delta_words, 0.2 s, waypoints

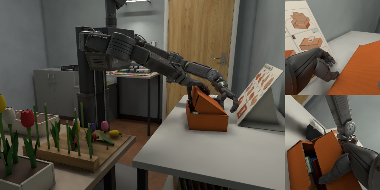R 282 250 1015, 36 93 -7, 84 -29 46, 81, tips 16 -8 103, 15 94 102, 3 90 105, -10 90 102, -23 87 86. L 413 298 969, -27 86 -43, -78 7 62, 25, tips 13 -20 104, 18 -58 105, 4 -58 105, -10 -59 102, -24 -60 92. Base. Camera 413, 0 23 97, 100 0 0

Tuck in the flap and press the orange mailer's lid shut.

R left 7 down 11 near 1 ccw 2 tipleft 3 close 8t494502500i503493503m500500500r500500500l500501499 L right 0 tipaway 0 open 2t501503500i500500500m500500500r500500500l500500500 B500500500
